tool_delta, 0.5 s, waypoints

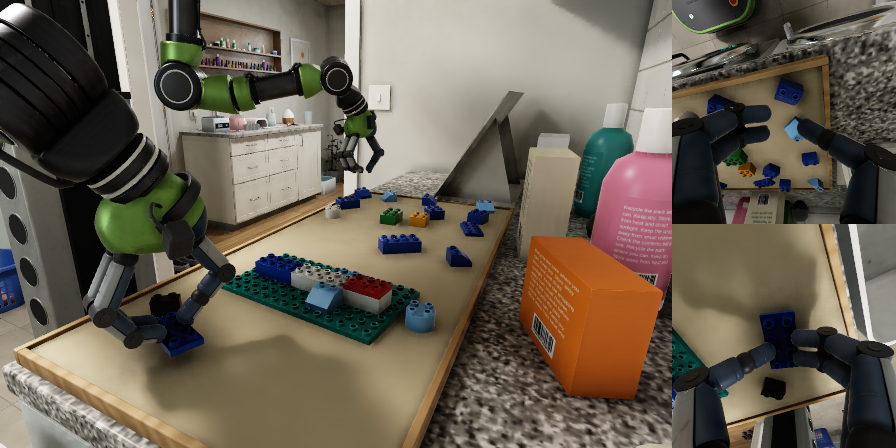R -159 214 335, 0 100 0, -75 0 -66, 14, tips 0 -16 129, 12 15 131, -12 15 131. L 68 177 973, 7 98 -18, 74 7 67, 24, tips 0 21 130, 12 -20 130, -12 -21 131. Base. Camera 251, 0 30 95, 100 0 0

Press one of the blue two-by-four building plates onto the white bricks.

R500496489500500500486t500507496i500495498m500494497 L500500500500500500501t500500500i500500500m500500500 B500500500
